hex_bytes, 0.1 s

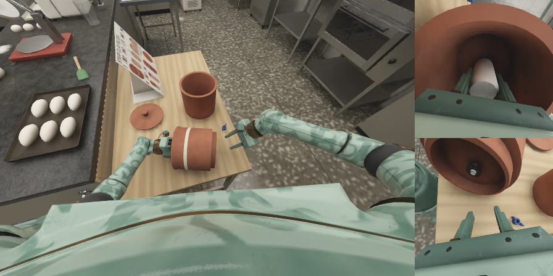R 105 563 291, -59 81 3, -37 -30 88, 45. L -74 559 253, 100 0 -7, 0 -100 0, 49. Base. Camera 651, 0 88 48, 100 0 0

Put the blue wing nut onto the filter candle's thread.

7AE86580586777B76A969800800800800800800A4D800800800
